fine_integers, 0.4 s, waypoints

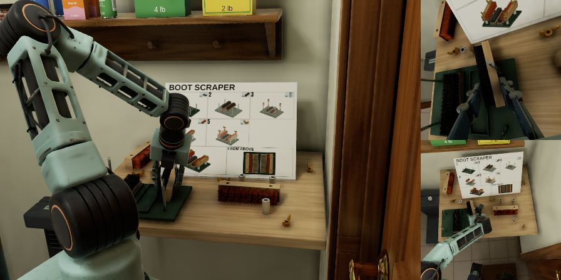R 484 227 881, 32 41 -85, 49 -84 -22, 39. Base. Camera -380 -496 1414, 78 52 -35, 54 -84 -5
48354,22715,88144,-26581,-6346,-6057,3933,0,0,0

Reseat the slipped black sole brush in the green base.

48360,22713,88145,-26581,-6348,-6056,2698,-6,-1,1
